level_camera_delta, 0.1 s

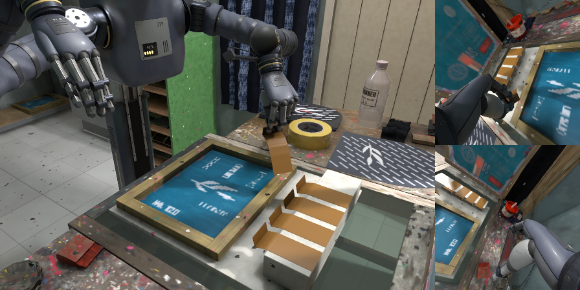R -225 201 541, 0 100 0, 72 0 -69, 96, tips 15 -12 123, 21 106 124, 4 106 125, -13 107 122, -28 104 102. L 133 368 757, 0 100 0, -29 0 96, 0, tips 16 -39 124, 24 -51 125, 5 -50 124, -10 -43 56, -22 -42 51. Base. Camera 538, -1 48 88, 100 1 0

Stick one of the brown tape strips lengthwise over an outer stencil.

R500500500 L469505518500519500501t501489496i498507497m500506497r500501500l501500500 B500500500
